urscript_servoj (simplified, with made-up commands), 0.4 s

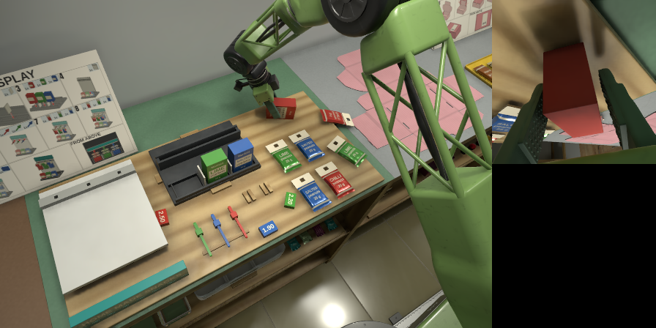R joints 2 48 93 -28 59 -38, 865 -125 39, -28 -39 -88, 81 -58 0, 52. Torso joints 554. Base. Camera 323 420 806, 45 -36 -82, -57 -82 5
servoj([0.0363, 0.8413, 1.6168, -0.4802, 1.0276, -0.6664])
rq_move(128)
set_torso([0.554])
set_base([0.000, 0.000, 0.0000])

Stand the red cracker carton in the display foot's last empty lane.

servoj([-0.0235, 0.9239, 1.5227, -0.6378, 1.3064, -0.5660])
set_base([0.000, 0.000, 0.0002])
